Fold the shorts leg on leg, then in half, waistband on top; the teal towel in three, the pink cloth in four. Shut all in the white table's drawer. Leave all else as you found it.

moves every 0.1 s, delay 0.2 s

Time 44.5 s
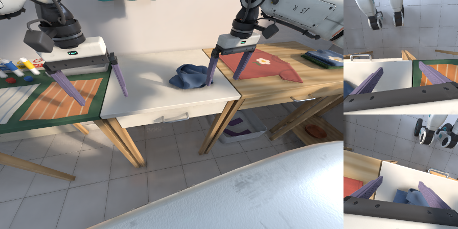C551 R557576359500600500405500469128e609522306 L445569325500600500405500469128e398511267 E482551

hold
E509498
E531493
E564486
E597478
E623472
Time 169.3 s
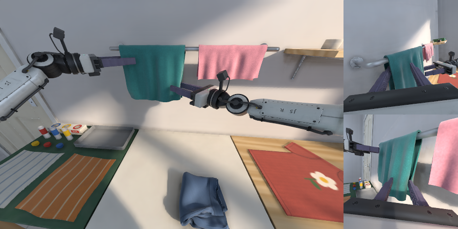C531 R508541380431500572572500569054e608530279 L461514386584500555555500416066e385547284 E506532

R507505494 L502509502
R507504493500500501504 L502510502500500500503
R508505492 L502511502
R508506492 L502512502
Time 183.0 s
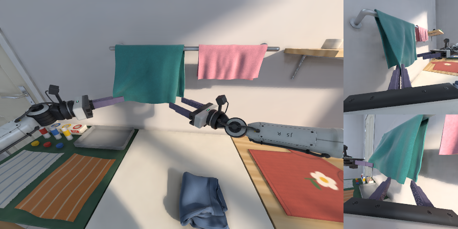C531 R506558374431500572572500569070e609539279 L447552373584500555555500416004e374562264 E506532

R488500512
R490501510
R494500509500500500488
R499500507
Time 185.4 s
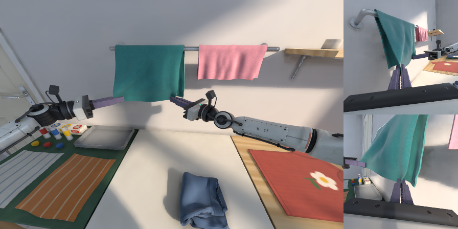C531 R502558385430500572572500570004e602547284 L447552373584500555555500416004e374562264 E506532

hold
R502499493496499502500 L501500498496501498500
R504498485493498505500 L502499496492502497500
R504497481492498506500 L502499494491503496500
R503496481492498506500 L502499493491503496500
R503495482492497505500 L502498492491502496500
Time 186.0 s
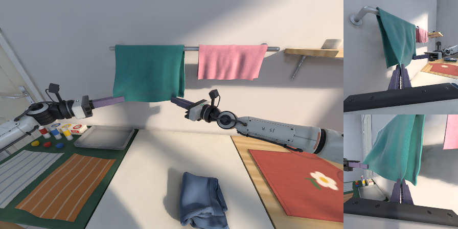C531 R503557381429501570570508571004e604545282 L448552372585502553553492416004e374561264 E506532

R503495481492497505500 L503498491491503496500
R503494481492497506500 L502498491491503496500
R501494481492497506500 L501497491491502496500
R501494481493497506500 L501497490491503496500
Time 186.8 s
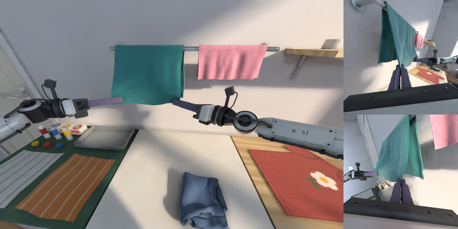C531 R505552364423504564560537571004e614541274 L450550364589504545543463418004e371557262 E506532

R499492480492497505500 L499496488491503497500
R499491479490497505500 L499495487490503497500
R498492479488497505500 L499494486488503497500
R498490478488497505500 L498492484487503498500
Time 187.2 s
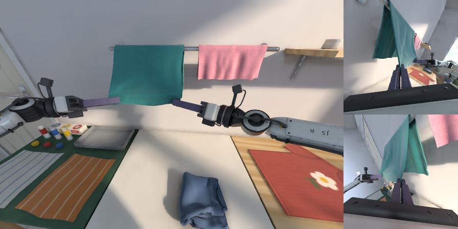C531 R505549355420506560554550568004e618537271 L449548359591506540538450422004e370554260 E506532

R497489477488497505500 L497491482487503498500
R497487477488497505500 L497489480488503498500
R497486477488497504500 L497488479488503498500
R497486476488496504500 L497486479487503498500
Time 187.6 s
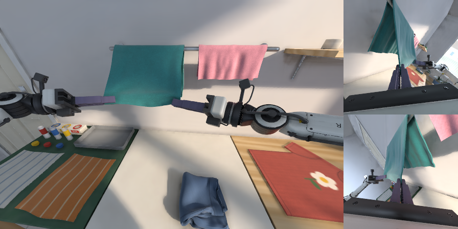C531 R504544345417510555546566559004e621530266 L448544352593510535532434432004e368550257 E506532

R498486476488496505500 L497485477487504498500
R498485476488497505500 L497485476487504498500
R497484476488497504500 L497484476487503498500
R497484476488497504500 L497484476488503498500
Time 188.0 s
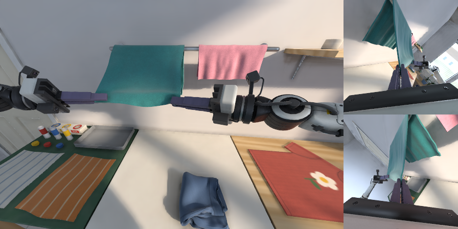C531 R503538335413513548539579548004e623523261 L447538342595513528527421445004e366546252 E506532

R497484476488497505500 L497484476488503498500
R498485477488497505500 L497483476487504498500
R497485477488496505500 L497484476487504498500
R497485478488496505500 L497485477487503498500
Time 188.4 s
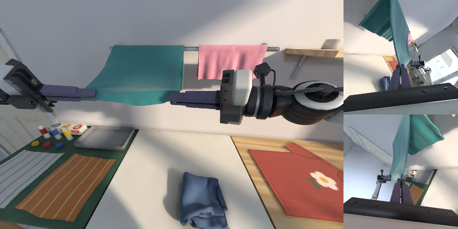C531 R501531325410515542531589534004e624516256 L446531331597515521523411460004e365542247 E506532

R497486479488497504500 L497485477487503498500
R498486479488497504500 L497486478488503498500
R498487480489497504500 L498487480488503498500
R498488481490498503500 L498488481489503499500
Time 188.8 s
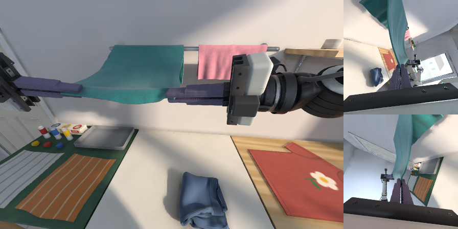C531 R500525315408516535523596518004e625512251 L444524321598516513519404477004e364539243 E506532

R498489482490499502500 L498489482490502500500
R498489482490499501500 L498489482490501501500
R498489482491499501500 L498489482490501502500
R497490482491499501500 L498489483491501501500
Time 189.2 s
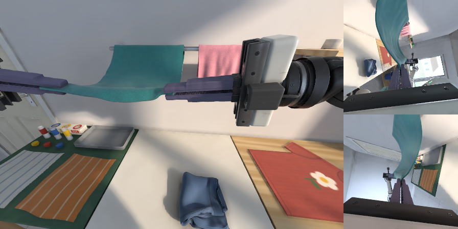C531 R499520307406517530519598503004e626509246 L444519313598517508518402493004e364537240 E506532

R497490482490499500500 L497490483491500501500
R498489483490499500500 L497490483491500501500
R498489483491499501500 L498490483491501502500
R498490484491500501500 L499490484490501502500e499504501
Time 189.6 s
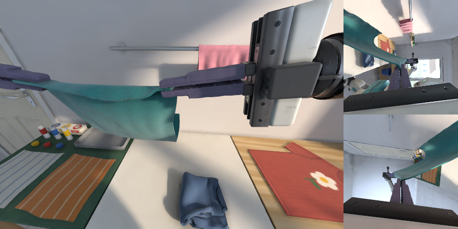C532 R498516300406520526518598490004e625503241 L443515306598520505519402505004e364535237 E506532

R499490485490500500500 L498490484490501501500e500503501
R498490485491499500500 L498490484491501501500e500500499
R498490485491499501500e500498495 L498490485491501501500
R498491485491499501500e501501497 L498491485491501501500
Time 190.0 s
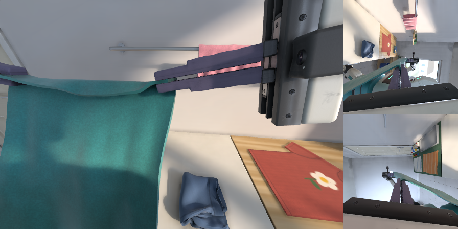C531 R497510292405523522517595475004e624499236 L442510298597523501522405521004e364536236 E506532

R499491486490499501500e501501497 L498491486491501501500
R498491486490499501500e501500498 L498491485490501502500
R498492487491499501500e501501499 L498492487491501501500
R499496492e501501499 L499495492495500500500
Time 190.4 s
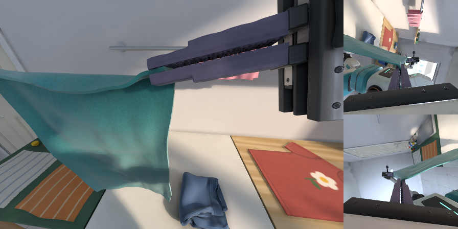C531 R496506285405524517516591461004e624498234 L441506291597524496524409534004e364535236 E506532

R500498497499500500500e501501500 L500498498498500500500
L500500500
hold
hold
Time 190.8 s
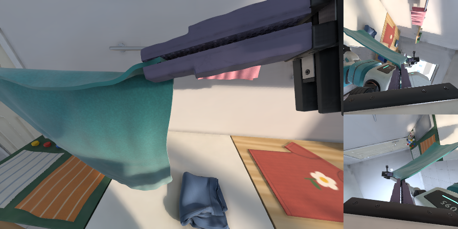C531 R496504282404525516516588456004e624498233 L440504289597525494525412540004e364535236 E506532

R500500500 E502507
E510528
E521557
E530578
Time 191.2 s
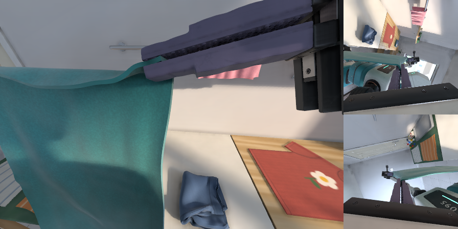C532 R496504282404525516516588456004e624498233 L440504289597525494525412540004e364535236 E506532

E530580
E522559
hold
hold
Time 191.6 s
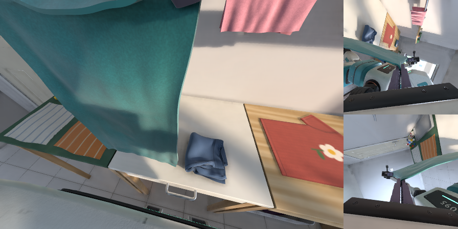C550 R502498286407525527510588454004e624492222 L448498299595525483530412537004e366529255 E513550

hold
hold
hold
hold
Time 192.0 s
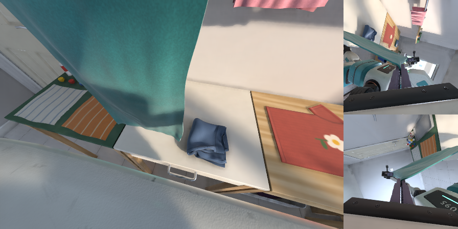C554 R504497287408525529509588454004e623491220 L450497301595525480531412536004e366528260 E514554

hold
hold
hold
hold
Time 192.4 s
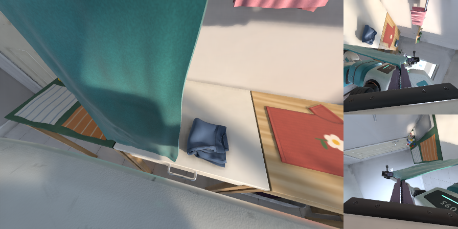C554 R504497287408525529509588454004e623491220 L450497301595525480531412536004e366528260 E514554

hold
hold
hold
hold
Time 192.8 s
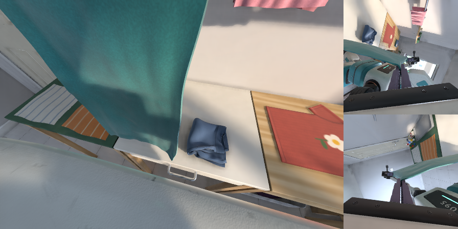C554 R504497287408525529509588454004e623491220 L450497301595525480531412536004e366528260 E514554

hold
hold
hold
hold
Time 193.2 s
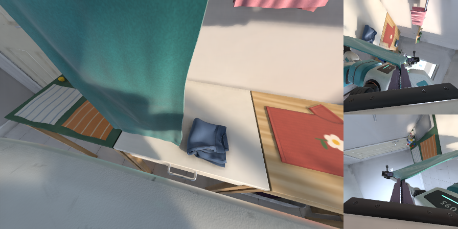C554 R504497287408525529509588454004e623491220 L450497301595525480531412536004e366528260 E514554

hold
hold
hold
hold
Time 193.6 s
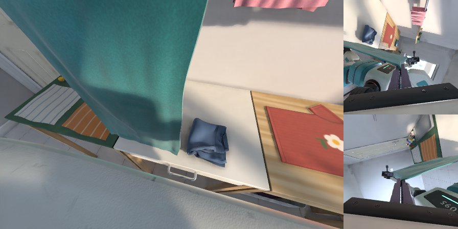C554 R504497287408525529509588454004e623491220 L450497301595525480531412536004e366528260 E514554

hold
hold
hold
hold
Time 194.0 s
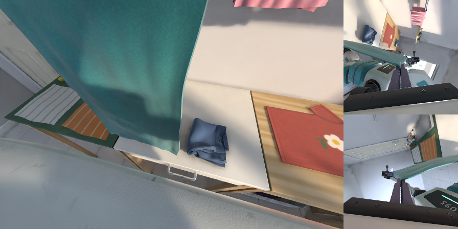C554 R504497287408525529509588454004e623491220 L450497301595525480531412536004e366528260 E514554

hold
hold
hold
hold
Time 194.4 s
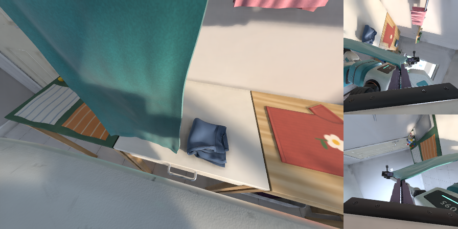C554 R504497287408525529509588454004e623491220 L450497301595525480531412536004e366528260 E514554

hold
hold
hold
hold
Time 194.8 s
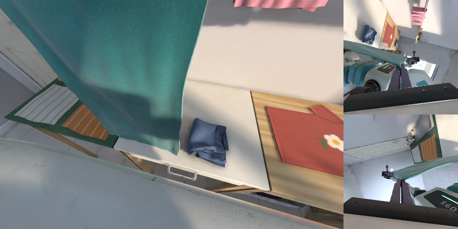C554 R504497287408525529509588454004e623491220 L450497301595525480531412536004e366528260 E514554

hold
hold
hold
hold
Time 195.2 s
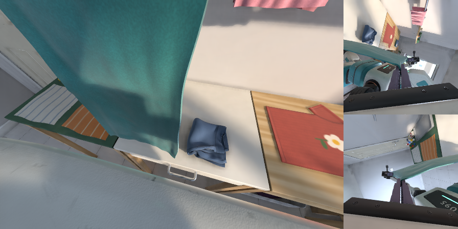C554 R504497287408525529509588454004e623491220 L450497301595525480531412536004e366528260 E514554

hold
hold
hold
hold
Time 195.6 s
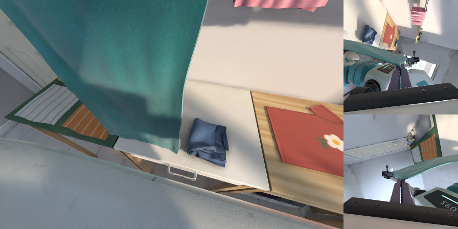C554 R504497287408525529509588454004e623491220 L450497301595525480531412536004e366528260 E514554

hold
hold
hold
hold
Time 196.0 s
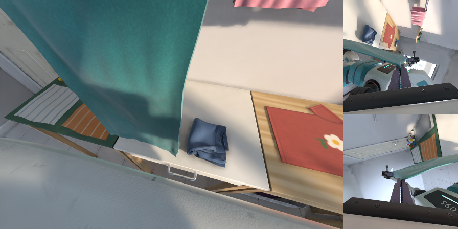C554 R504497287408525529509588454004e623491220 L450497301595525480531412536004e366528260 E514554

hold
hold
hold
hold
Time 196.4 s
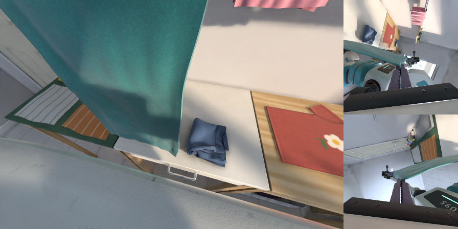C554 R504497287408525529509588454004e623491220 L450497301595525480531412536004e366528260 E514554

hold
hold
hold
hold
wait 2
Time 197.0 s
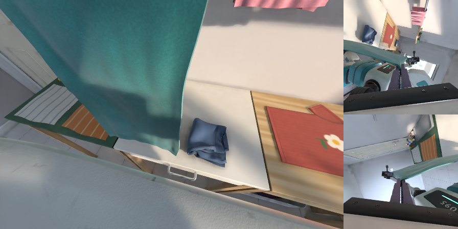C554 R504497287408525529509588454004e623491220 L450497301595525480531412536004e366528260 E514554

hold
hold
hold
hold
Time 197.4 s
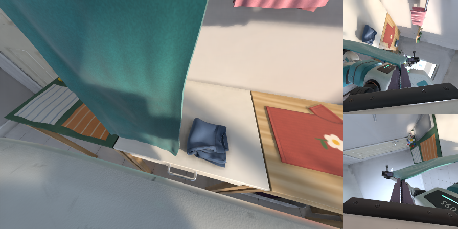C554 R504497287408525529509588454004e623491220 L450497301595525480531412536004e366528260 E514554

R499502494 L498502493
R497505488e504505497 L497505487
R497506486e504506497 L497506487
R498507490e503504496 L497507491
R498507494e502503497 L498508494
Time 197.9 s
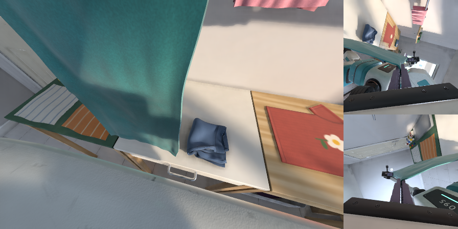C554 R503498285408525529509588454004e624492219 L449498298595525480531412536004e366526255 E514554

R499508496 L499509496
R500509497 L499509497
R500510500 L500510500
R501511504 L501512503
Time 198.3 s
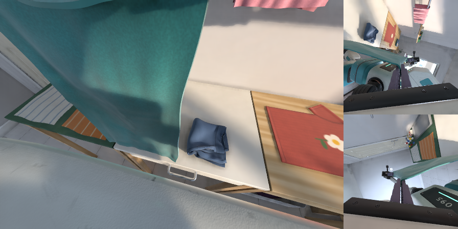C554 R502501281408525529509588454004e625494218 L448501295595525480531412536004e365524248 E514554

R502512508 L502513507
R503513512 L503513513
R504515516 L504514517
R505516520 L504515519
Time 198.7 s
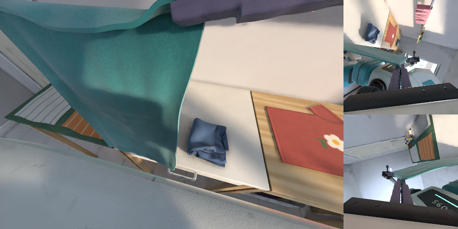C554 R503506283408525529509588454004e626496220 L449506297595525480531412536004e365524246 E514554

R505516520 L505516520
R505517519499500498500 L505517519501500502500
R506518519499501496500 L505519519501500504500
R505520519499501495500 L505520520502500505500
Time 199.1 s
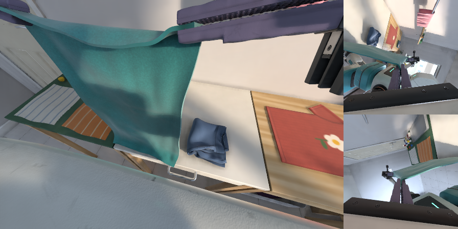C554 R504513290408525529509588454004e627499226 L451513305595525480531412536004e365525252 E514554

R505520520499500495500 L505520521502499504500
R506522522499500495500 L505521521501499504500
R506522522499500496500 L506523522501500505500
R506523522499500496500 L506523523502500505500
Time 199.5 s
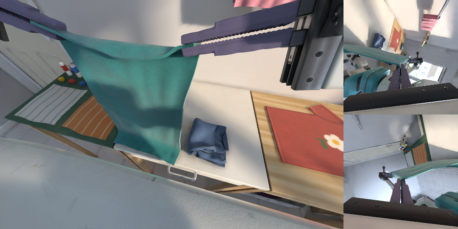C554 R507521299409531529515587453004e626499232 L453521313593531480536413534004e366529261 E514554

R506524523499500495500 L506523523502500504500
R506524523500500495500 L505524522502500504500
R506524523500501495500 L505524522501499504500
R506524523499501496500 L506524523501499505500
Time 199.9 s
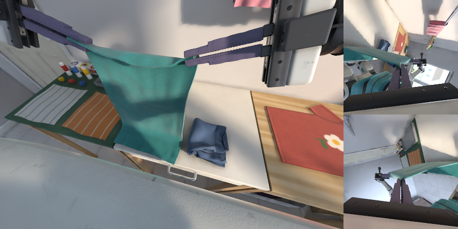C554 R509532309411537528521585451004e624500239 L456532323591537481542415532004e369534271 E514554

R506523522499500496500 L506524523502500505500
R507523523499500495500 L506523523502500504500
R506523522499500495500 L505522522502500504500
R505522521501500495500 L505522521503500505500
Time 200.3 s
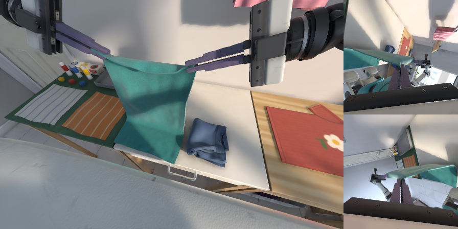C554 R512542319414543527526583451004e621502247 L458542333588544481547417530004e373539280 E514554

R506522522502500494500 L506522522504500505500
R507523523502500494500 L506523523505500504500
R506524523502500494500 L506524523505500504500
R506524523502500494500 L506524523505500505500
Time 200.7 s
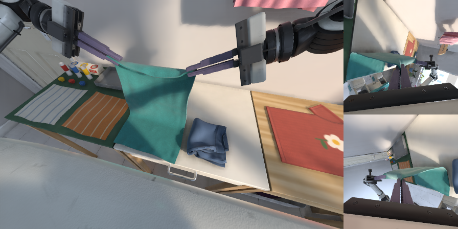C554 R514552329418550527533581451004e618504254 L461552343585550483553419526004e378543288 E514554

R507524523502500494500 L506523524505500505500
R507524523502499494500 L506524523505500504500
R506523523502499494500 L506524522505501504500
R505522522502500494500 L505522522505501505500
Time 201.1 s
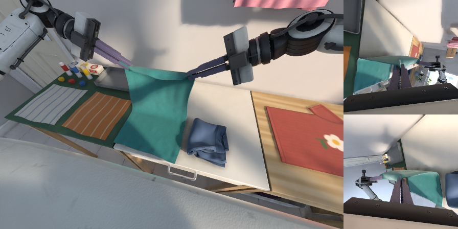C554 R517563339422556528540579454004e614507262 L463563353581556486558421520004e384546295 E514554

R505521520502500494500 L505521521505500505500
R506519519503500494500 L505519519505500504500
R505518518503500493500e486500512 L504518518505500504500
R504516516502500493500e486499511 L503516516505500505500
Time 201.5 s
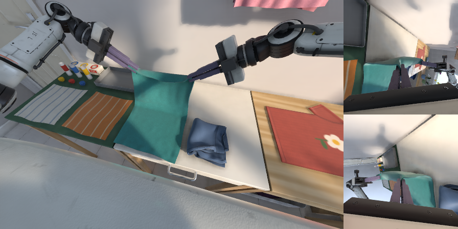C554 R520573348427562528548576457004e608510269 L466573363577562489563424514004e391548301 E514554

R504514514502500494500e488500509 L503514514505500505500
R504512512e492504507 L503512512
R503510510 L503511510
R502509508 L502509509
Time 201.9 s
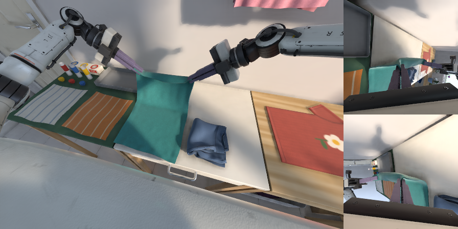C554 R522580355433568530555573460004e603511274 L468580370573568493568427508004e396549304 E514554

R502507507 L501507507
L500503504
R500501501 L500501501
hold
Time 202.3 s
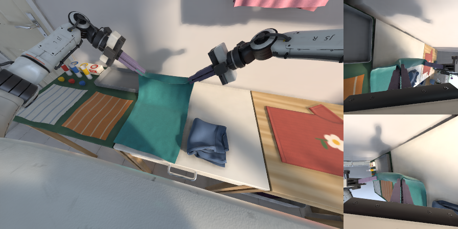C554 R523584359433568530556573460004e601514276 L469584373573568493568428508004e399550307 E514554

L500500500
R501500500
hold
hold
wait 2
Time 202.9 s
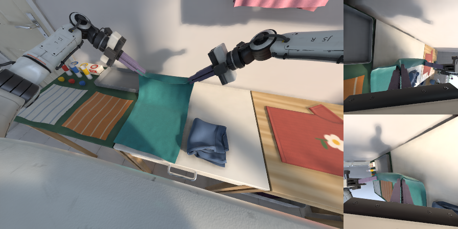C554 R523584360433568530556573460004e601514276 L469584374573568493568428508004e399550307 E514554

R500505499 L499505499
R500511498 L498511498
R499514496 L497513497
R499514494 L496513496
R498515491 L495514492
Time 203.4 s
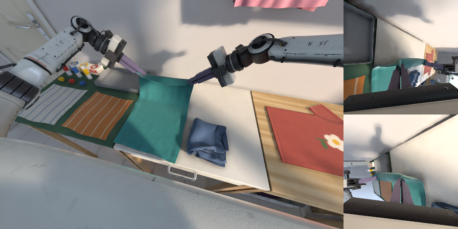C554 R523587359433568530556573460004e601516276 L468587373573568493568428508004e399551306 E514554

R497515488 L495515488
R496516483 L494516484
R495517479 L492517480
R494517476 L492517477
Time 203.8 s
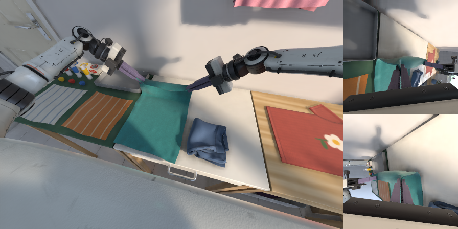C554 R521594355433568530556573460004e603518276 L467594369573568494568427508004e395554303 E514554

R494517475 L492516476
R494516476 L492515477
R495515478500499499500 L492515479500501500500
R496514479501497496500 L493514481502503500500
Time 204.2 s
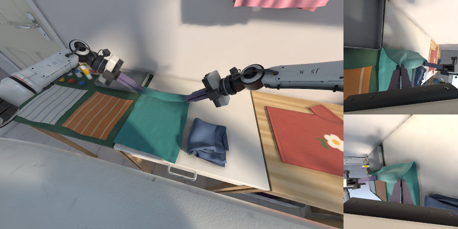C554 R518601344433568530556573460004e605518274 L464601359573568494568427508004e387556295 E514554

R496514480502494493500 L494513482504506500500
R495513481502493492500 L493513482505507500500
R495513482501493492500 L493513483505507500500
R496511483502494492500 L494511484505507500500
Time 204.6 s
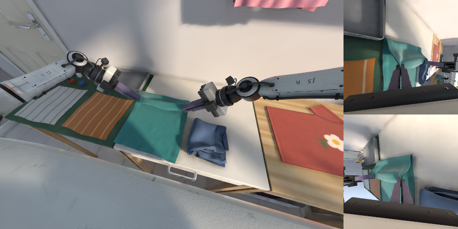C554 R516608335436572528563570465004e604516274 L461607351573568492568427501004e382555288 E514554

R497510484502494492500 L495510485505506500500
R497510486502493491500 L496509487505506500500
R498509488502493492500 L496508490505507500500
R498507490501496495500 L496507492
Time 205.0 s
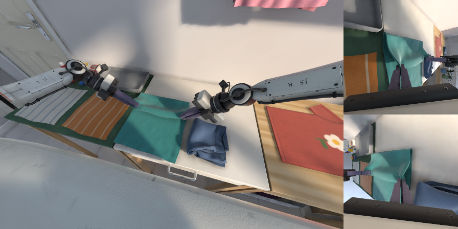C554 R514612328442578524573563474004e597510277 L459612344572568490567427488004e378555284 E514554

R499505493 L497506493
R499504494 L498504495
R499504495 L498503497
hold
